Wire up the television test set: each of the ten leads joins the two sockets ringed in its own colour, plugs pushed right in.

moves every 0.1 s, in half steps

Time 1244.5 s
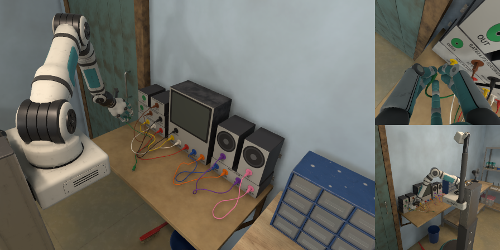C533 R428682554542573553560521423021t500484646i515495647m510513647r483516649l478495650e407550466

R541460552504518496500r505484493l513509493
R540478545503512497500r506484493l512510493
R535492536503506497500r506485492l510511493
R524496522r506485492l508512494
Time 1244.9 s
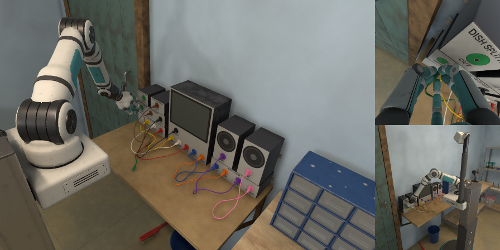C533 R437678564548572551554521419018t500485646i515495647m510513647r488515648l487493646e410553467

R510498507501502499500r505485492
Rr505485492l505513495
R500498497r505484492l503513496
Rr505484491
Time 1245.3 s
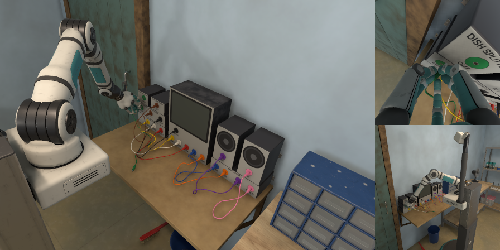C533 R437678565549571551554521419017t500485646i515495647m510513647r490515648l488493645e410554468

Rr505483491l502514496
Rl501514496
Rr504483491l501514497
Rr504483491l501515497
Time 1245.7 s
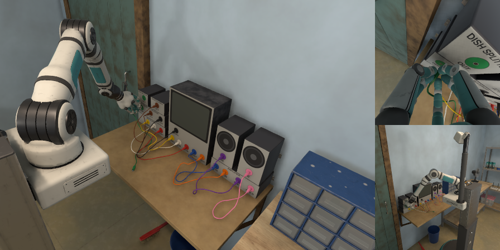C533 R437678565549571551554521419015t500485646i515495647m510513647r492514646l486493646e410554468

hold
Rr501483492l502515496
hold
Rr497490496l505509496
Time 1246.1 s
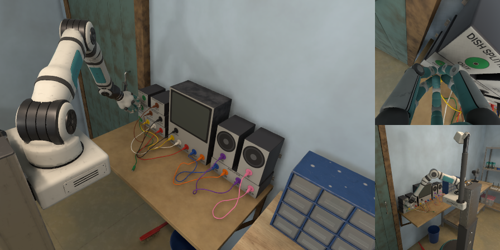C533 R437678565549571551554521419008t500485646i515495647m510513647r496499638l483506646e410554468

Rr495508506l503495500
Rr494513508l502491501
Rr494513508l502491501
Rr495509505
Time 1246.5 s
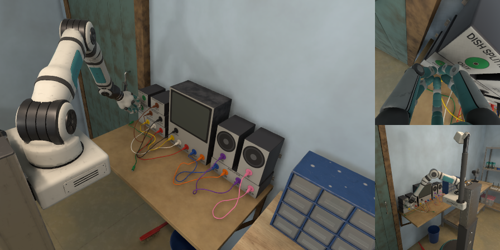C533 R437678565549571551554521419013t500485646i515495647m510513647r492510645l484497647e410554468

Rl502497499
hold
hold
R499498496t500499500
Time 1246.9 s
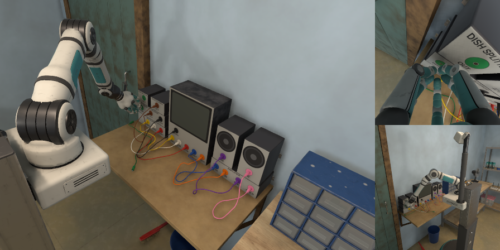C533 R437678565549571551554521419015t500485646i515495647m510513647r491512646l485495646e410554468

R493498490t500496500i504499500m502503500r498503500l496499500
R486496483t500493500i506498500m504505500r496506500l493498500
R476496473
R470496463500498500500
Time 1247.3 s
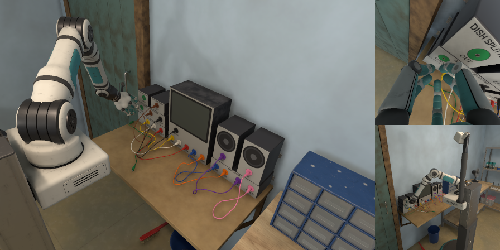C533 R433678561548571551554521419027t500478646i520494647m513517647r487517646l480493646e409552467

R467494451496490499500m501502500
R471488441493480498500
R482488426489468500500
R492490414484462501500
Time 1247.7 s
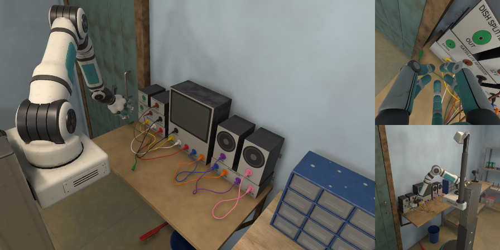C533 R428676547539574554569516429029t500478646i521493647m513518647r487518647l478493646e408543462

R503494411483462502500
R514498414482464504500
R523502417480468505500
R527502418481470507500
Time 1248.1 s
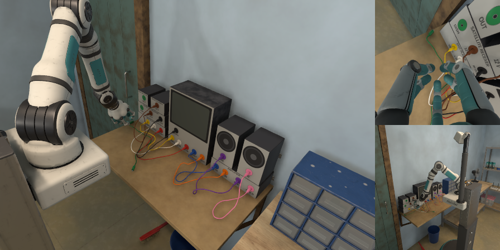C533 R431676529522583552585510448029t500478646i521493647m513518647r487518647l478493646e415533454

R531504420481472507500
R535504421479476507500
R534506426479478504500
R534506431479478501500
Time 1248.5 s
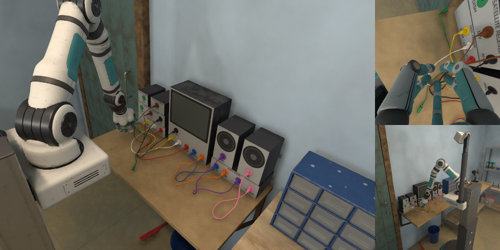C533 R438678512510590541593506463029t500478646i521493647m513518647r487518647l478493646e424527449

R537508429477476500500
R541508424475476497500
R544512416470472492500
R546516415469470494500
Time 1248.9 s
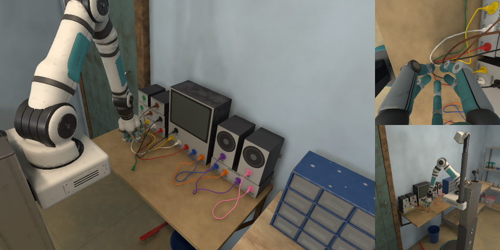C533 R446681495507597524598497483029t500478646i521493647m513518647r487518647l478493646e431525445

R547518413468470495500
R547520413468468498500
R541528416467468504500
R533536421469470508500
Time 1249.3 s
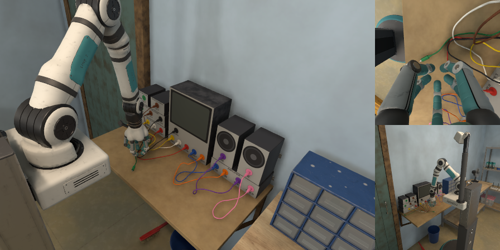C533 R456687476503600501600496507029t500478646i521493647m513518647r487518647l478493646e439527444

R522538437473474509500
R511538454477478508500
R503530472486486505500
R499516487494494503500
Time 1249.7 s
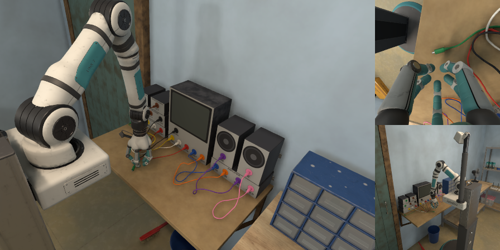C533 R458695467499599487598504521029t500478646i521493647m513518647r487518647l478493646e446534449

R499504493
R499500496
R500498497500500500500
hold
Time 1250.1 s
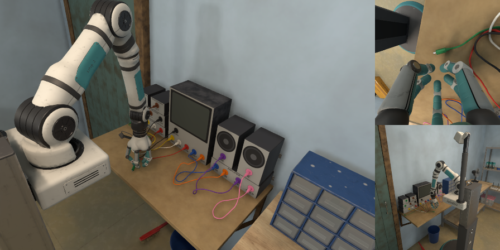C533 R458695466499599487597504522029t500478646i521493647m513518647r487518647l478493646e446535449

hold
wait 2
R491500503
R484502507
R480506508
